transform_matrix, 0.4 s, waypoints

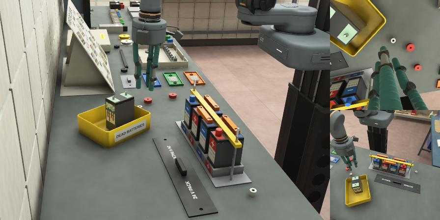R 595 108 110, 4 1 -100, 55 -84 1, 32. Camera 779 1178 561, -20 -87 -45, -98 21 4
matrix: 0.836 0.547 0.035 0.595 0.547 -0.837 0.005 0.108 0.032 0.015 -0.999 0.110; gripper: 0.032

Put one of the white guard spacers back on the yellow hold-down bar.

matrix: 0.836 0.549 0.005 0.609 0.549 -0.836 -0.005 0.075 0.001 0.007 -1.000 0.060
